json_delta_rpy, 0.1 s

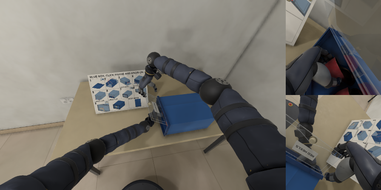R 626 -47 220, 8 -41 -91, -17 89 -42, 60, tips 15 10 124, 21 85 126, 4 84 125, -13 85 122, -27 87 109. L 600 -177 63, 20 -96 -19, -98 -20 0, 48, tips 14 -11 124, 21 -74 126, 4 -74 125, -13 -73 122, -28 -85 110. Base. Head 0 45. Camera 132 0 695, 71 0 -71, 0 -100 0

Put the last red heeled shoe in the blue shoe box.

{"left": {"position": {"x": 0.4, "y": -0.1, "z": -0.4}, "grip": 0.58, "index": {"index_x": 0.0, "index_y": -2.5, "index_z": -0.5}, "middle": {"middle_x": 0.0, "middle_y": -3.0, "middle_z": 0.0}, "ring": {"ring_x": 0.0, "ring_y": -2.8, "ring_z": 0.0}, "little": {"little_x": 0.0, "little_y": -2.1, "little_z": -0.5}}}
